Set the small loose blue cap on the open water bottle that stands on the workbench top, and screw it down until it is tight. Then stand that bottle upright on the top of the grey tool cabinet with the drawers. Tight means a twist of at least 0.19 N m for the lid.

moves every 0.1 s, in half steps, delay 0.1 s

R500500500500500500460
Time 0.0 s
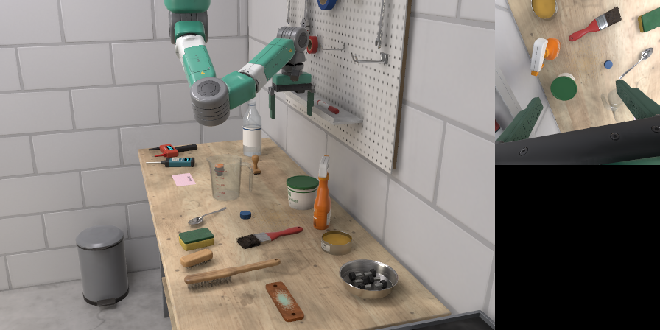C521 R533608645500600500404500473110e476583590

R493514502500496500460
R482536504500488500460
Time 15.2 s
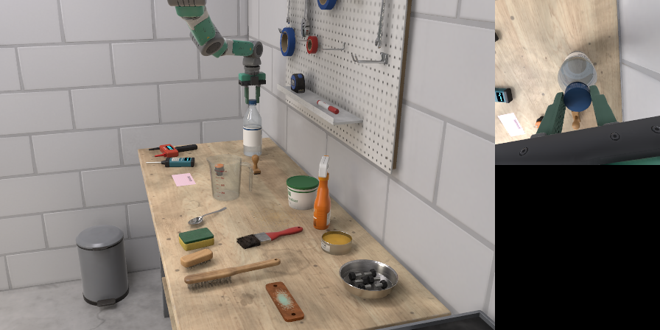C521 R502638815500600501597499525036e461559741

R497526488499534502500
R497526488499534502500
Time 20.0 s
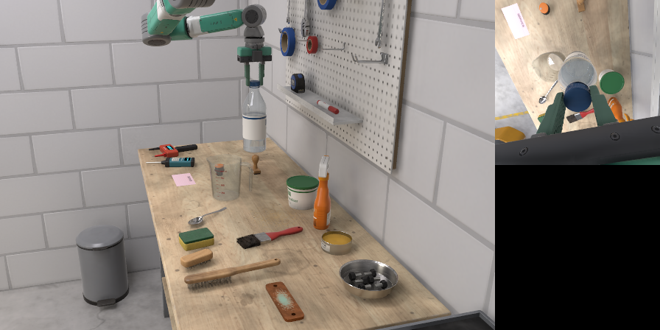C521 R507596699500600500596500527036e422548711

B449500499
B445500499
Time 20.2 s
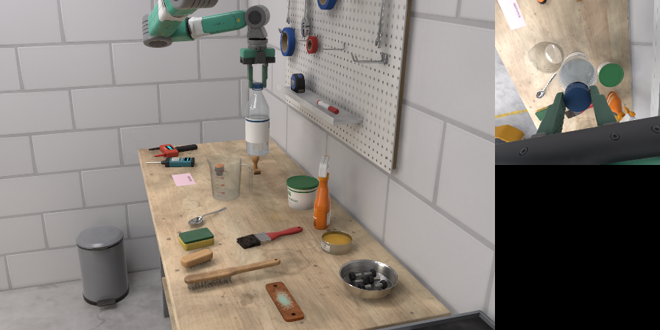C521 R509596689500600500596500527036e424548701

B441500499
B438499500
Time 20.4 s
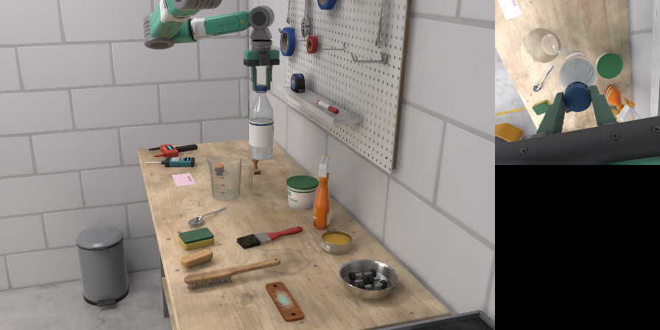C521 R512596678500600500596500526036e427548689

B436499500
B434500500
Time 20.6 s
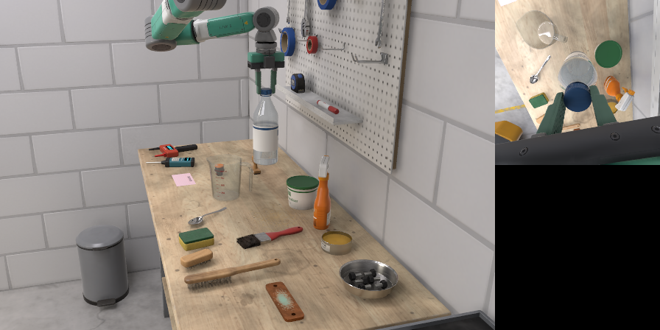C521 R516596665500600500596500526036e431548677

B430500499
B428499499
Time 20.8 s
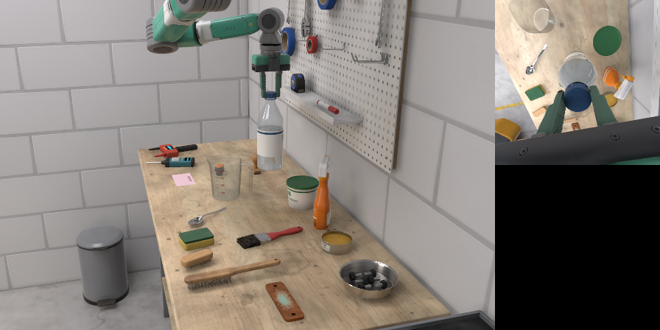C521 R520596651500600500596500526036e435548663

B426499499
B425499500
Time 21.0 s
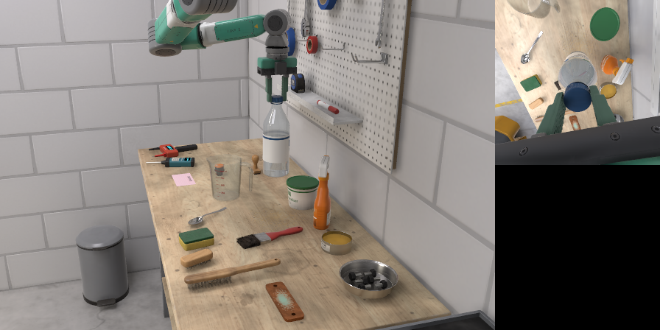C521 R525596633500600500597500526036e439548649

B422499500
B421499499
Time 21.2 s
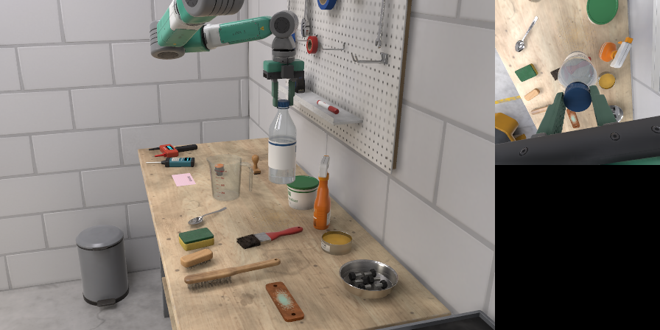C521 R528596621500600500596500526036e444548633

B421500499
B420499499
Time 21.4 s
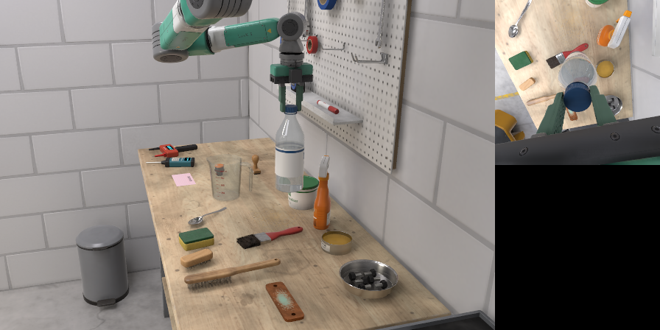C521 R533596606500600500597500526036e448548618

B420499500
B420499499
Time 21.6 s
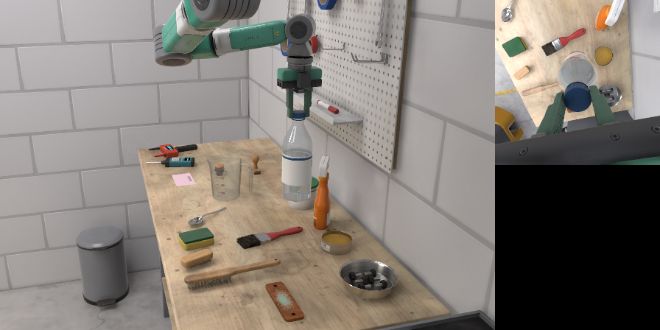C521 R539596586500600500597500526036e453548602

B421499499
B422499499
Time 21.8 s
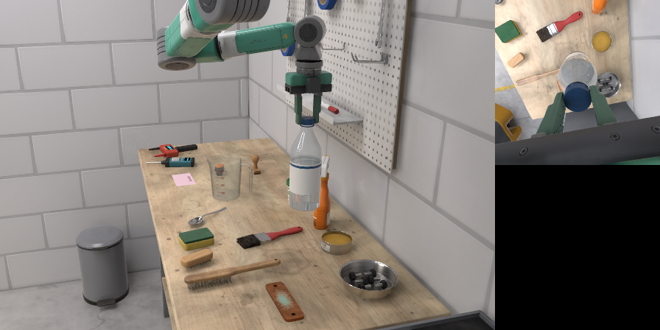C521 R542596574500600500597500526036e457548586

B422499500
B422499500
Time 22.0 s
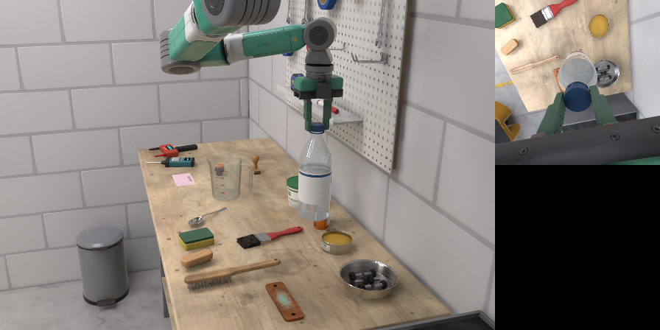C521 R546596558500600500597500526036e461548571

B423499499
B424499499
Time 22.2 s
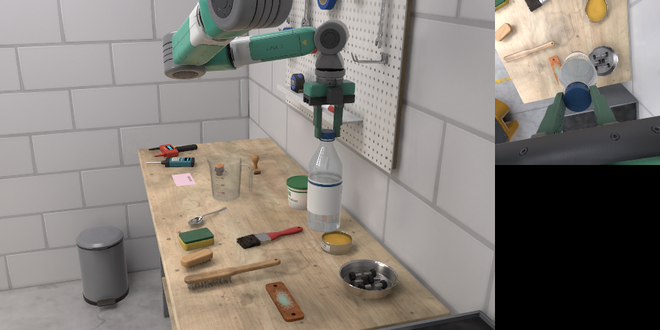C521 R551596543500600500597500526036e466548555

B427499499
B429499500
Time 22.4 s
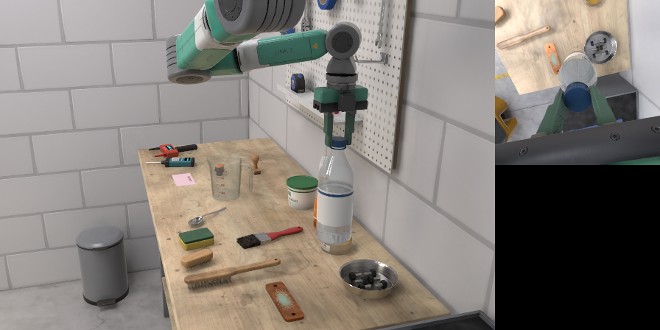C521 R555596528500600500597500526036e470548541

B433498500
B435498500
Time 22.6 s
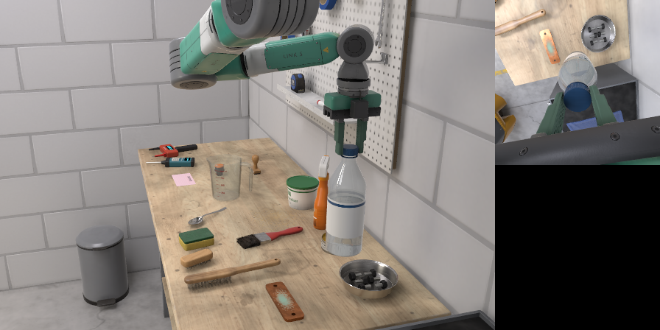C521 R559596515500600500597500526036e474548527

B436499499
B440500499
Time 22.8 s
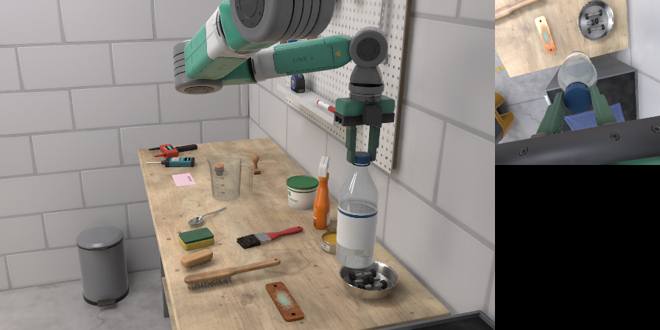C521 R562596502500600500597500525036e478548514

B444499499
B447499500
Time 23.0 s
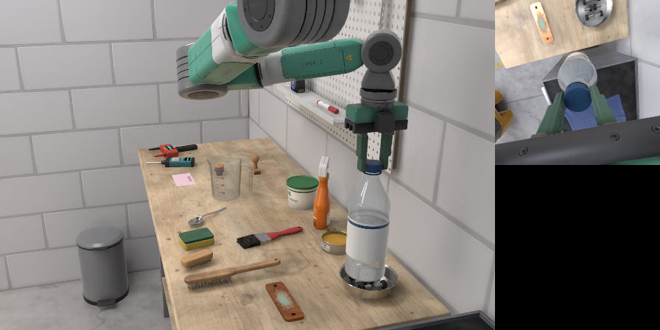C521 R566596488500600500597500525036e481548503

B451499500
B455499500
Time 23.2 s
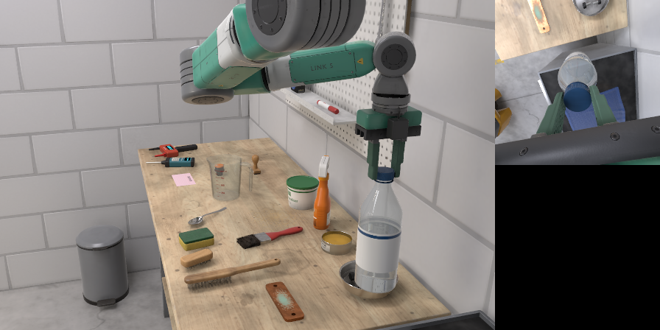C521 R568596480500600500597500525036e484548493

B458499499
B462499499
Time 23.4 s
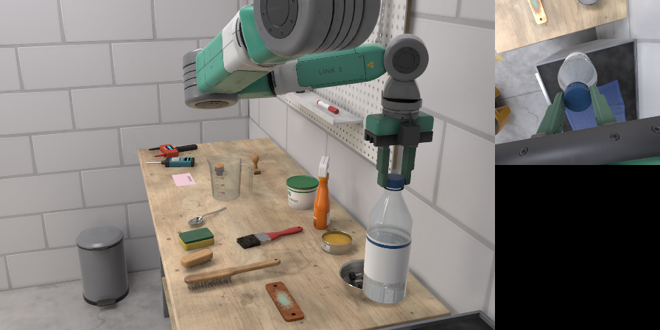C521 R571596472500600500597500525036e486548485

B466499500
B471500500
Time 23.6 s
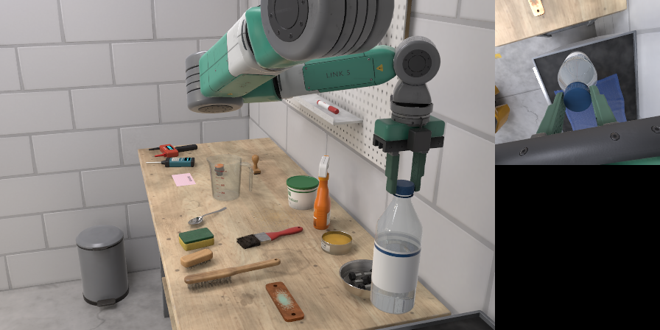C521 R573596465500600500597500525036e488548478

B476500500
B480499500
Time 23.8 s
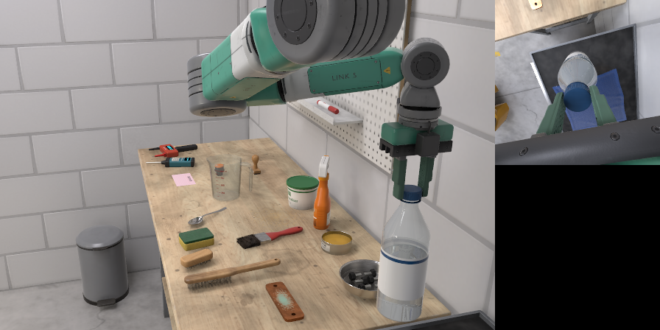C521 R574596460500600500597500525036e489548473

B485499500
B489500500
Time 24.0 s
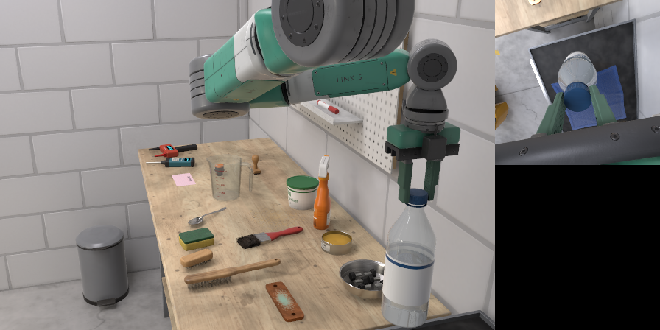C521 R575596456500600500597500525036e491548469

B494500500
hold
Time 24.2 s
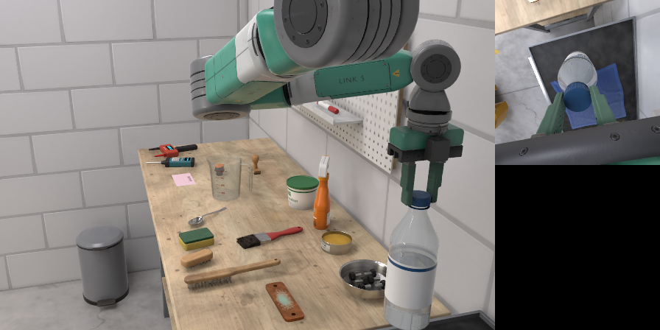C521 R576596455500600500597500525036e491548468

hold
hold
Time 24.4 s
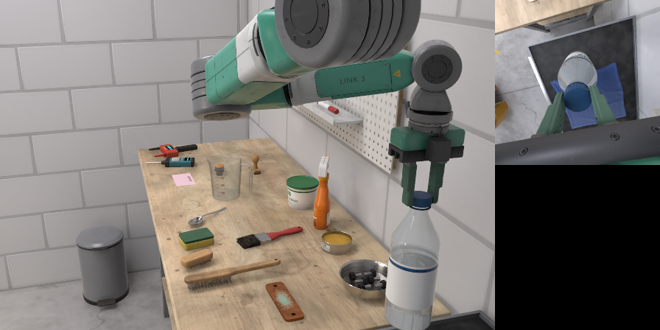C521 R576596455500600500597500525036e491548468

hold
R500518500e499488504
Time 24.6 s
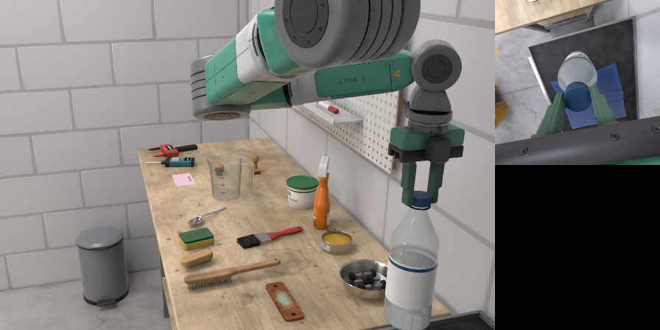C521 R576596455500600500597500525036e491548468

R500544500e495482506
R500570500e494498498
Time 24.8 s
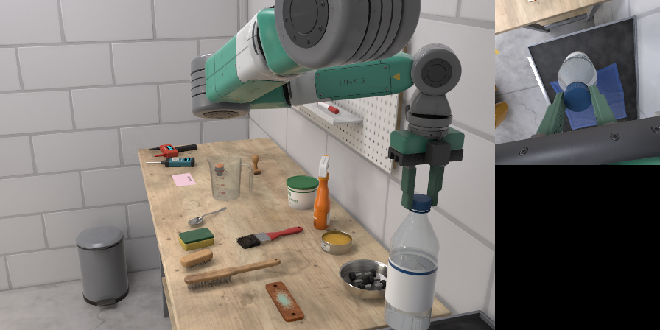C521 R576600455500600500597500525036e490547469

R500584500e497520488
R500584500e498530483
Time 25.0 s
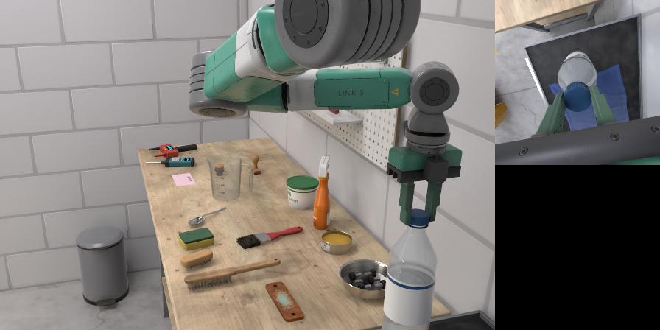C521 R576609455500600500597500525036e490549468

R500572500e496540475
R500550500e497534478
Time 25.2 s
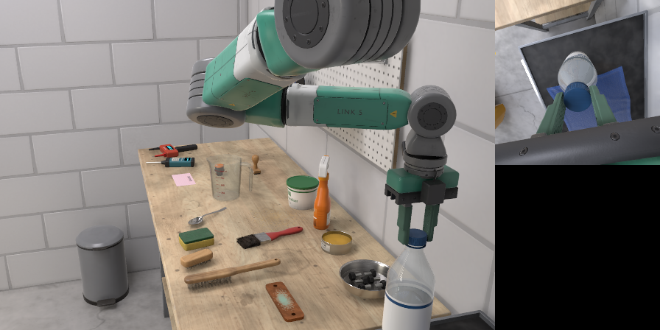C521 R576617455500600500597500525036e490552465

R500532500
R500520503
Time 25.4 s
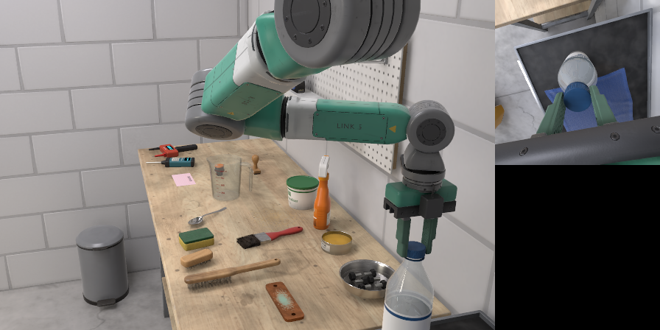C521 R576622455500600500597500525036e490555464

R502514501
R501508498
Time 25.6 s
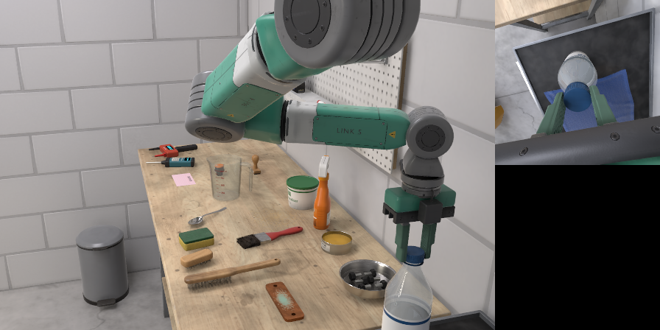C521 R576623455500600500597500525036e490556463

hold
hold
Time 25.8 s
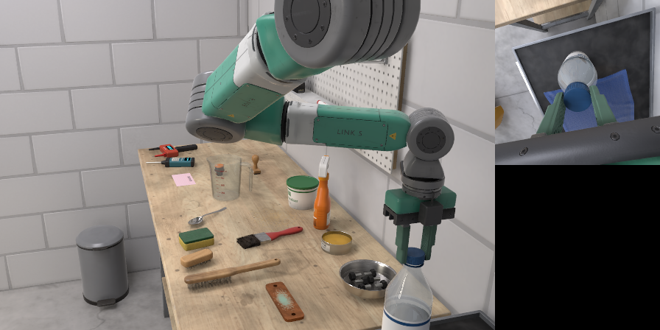C521 R576623455500600500597500525036e490556463

R500506500498500499530
hold
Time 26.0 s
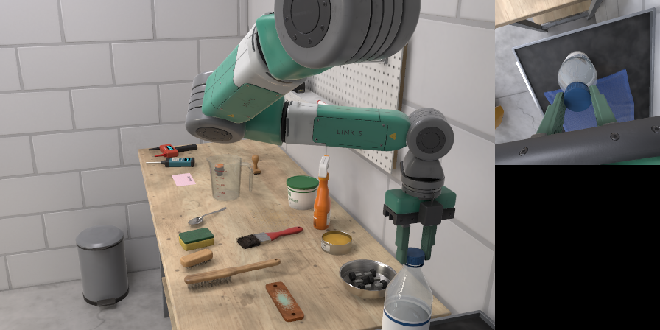C521 R576624455500600500597500525049e490556463

R500502500500500500500
hold
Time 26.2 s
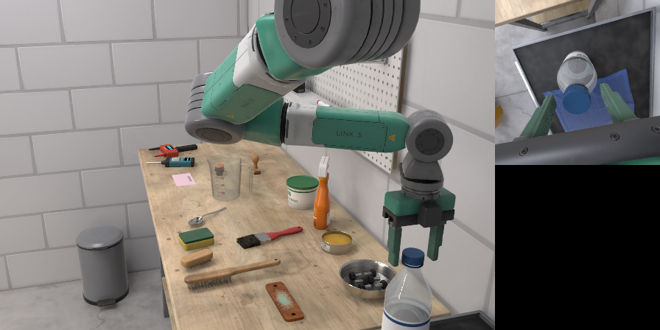C521 R576624455500600500597500525066e490556463

R500488500
R500466500
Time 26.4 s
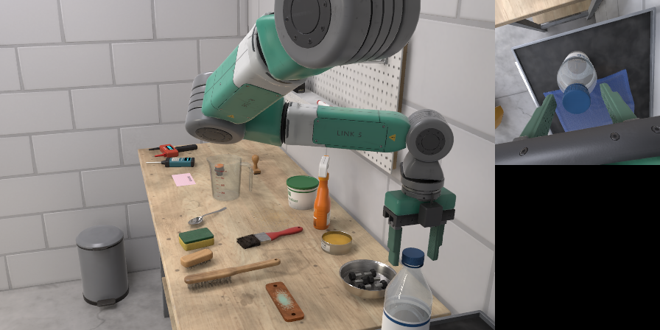C521 R576623455500600500597500525066e490556463

R496444499
R490432497
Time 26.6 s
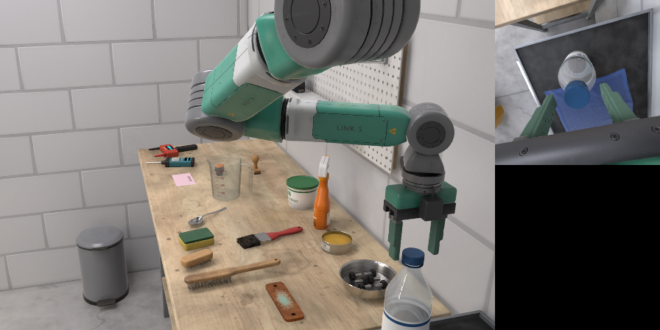C521 R576618455500600500597500525066e490554464

R478430493
R461438489
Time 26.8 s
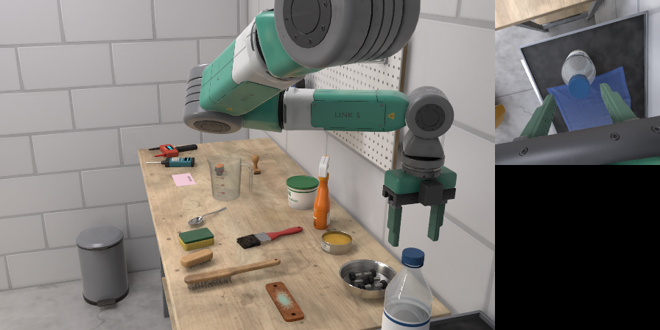C521 R574611455500600500597500525066e488551465

R452450487
R455464487
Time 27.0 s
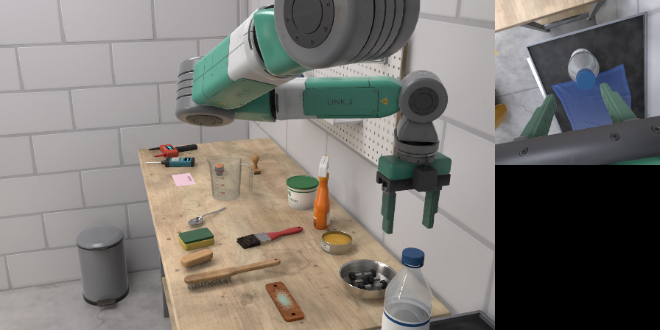C521 R569605453500600500597500525066e483548463

R470476493
R485490496
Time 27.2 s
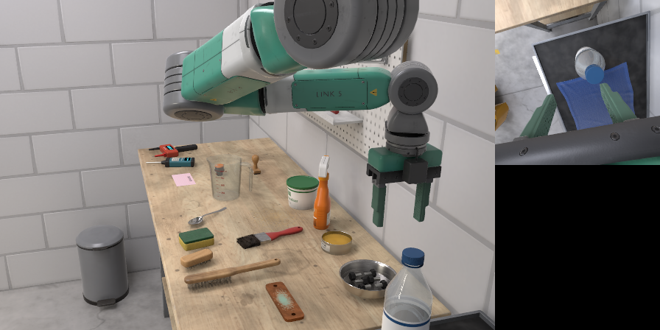C521 R565603452500600500597500525066e479546462

hold
hold
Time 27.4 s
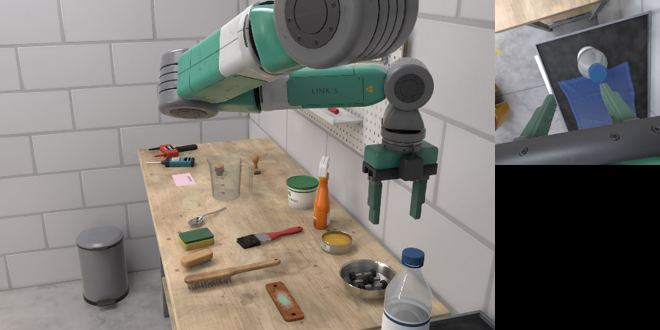C521 R565602452500600500597500525066e479546461

hold
hold
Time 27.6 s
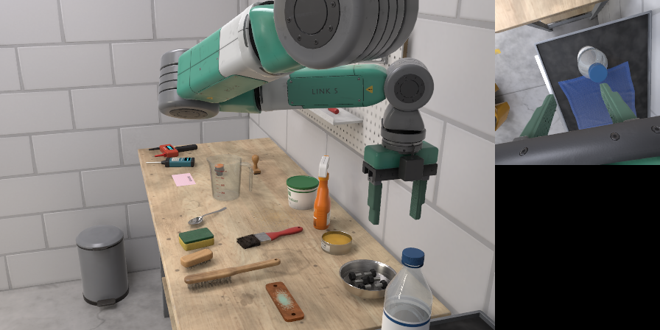C521 R565602452500600500597500525066e479546461

hold
hold
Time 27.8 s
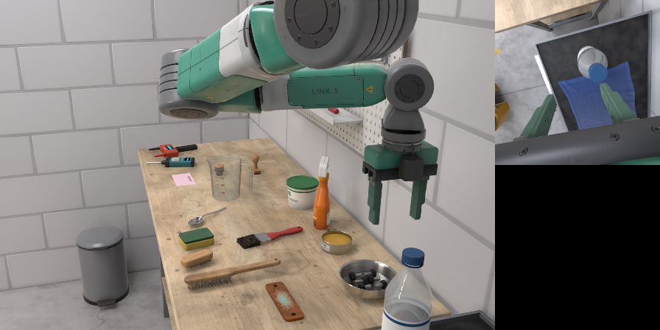C521 R565602452500600500597500525066e479546461

hold
hold
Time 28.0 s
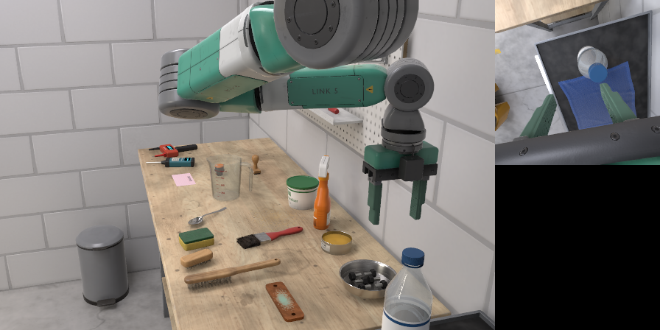C521 R565602452500600500597500525066e479546461

done
